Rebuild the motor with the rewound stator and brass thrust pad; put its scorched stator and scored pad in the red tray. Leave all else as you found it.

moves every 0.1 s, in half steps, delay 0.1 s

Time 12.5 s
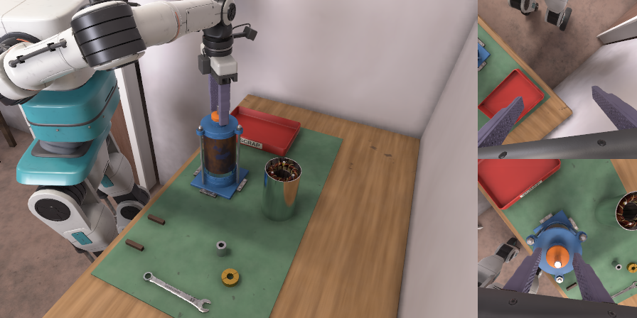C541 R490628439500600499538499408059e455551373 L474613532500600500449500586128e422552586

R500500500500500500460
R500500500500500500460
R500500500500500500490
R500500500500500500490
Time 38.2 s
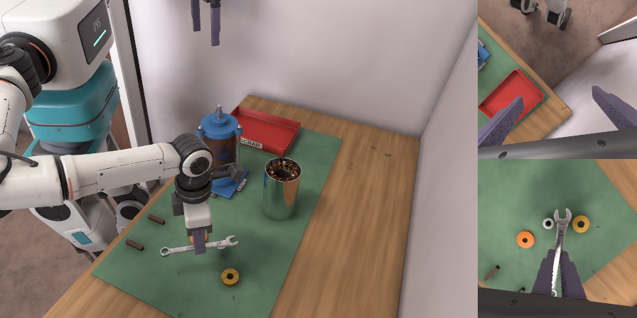C541 R482666362500600500518500402012e417584329 L474613532500600500449500586128e422552586

R477528469500538500500
R477528469500538500500
R476528467500536500500
R476528467500536500500
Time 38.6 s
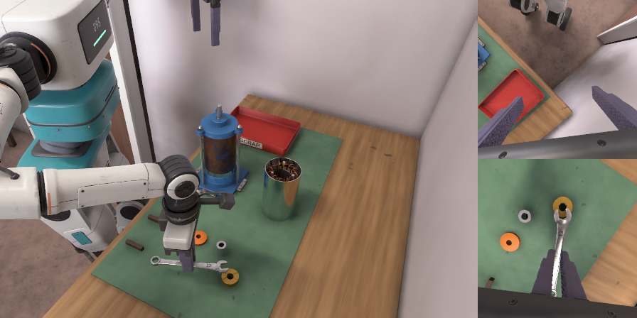C541 R477673355500600500489500401012e411585327 L474613532500600500449500586128e422552586

R477530469500536500500
R477528471500534500500
R479528473500530500500
R487528483500520500500
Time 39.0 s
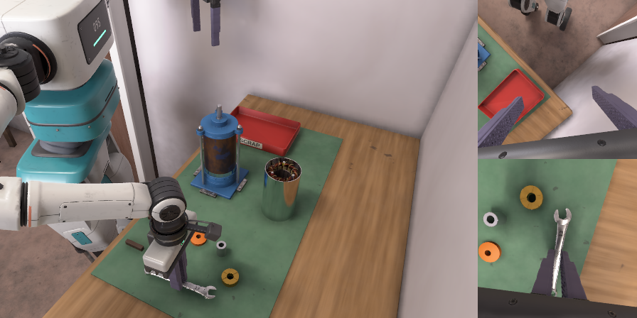C541 R472679348500600500463500407012e405586326 L474613532500600500449500586128e422552586

R494528492500510500517
R500518496
hold
hold
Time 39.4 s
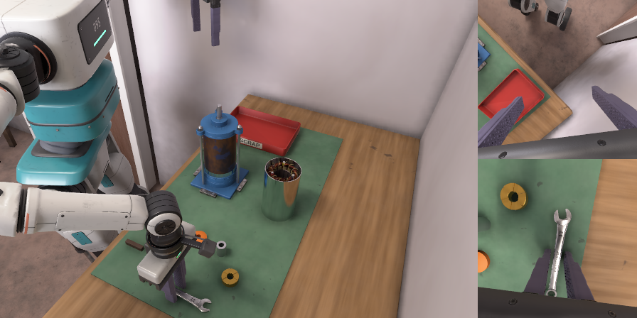C541 R470684346500600500457500410030e404586326 L474613532500600500449500586128e422552586

hold
hold
R502478506
R505456518
R516446541500502500500
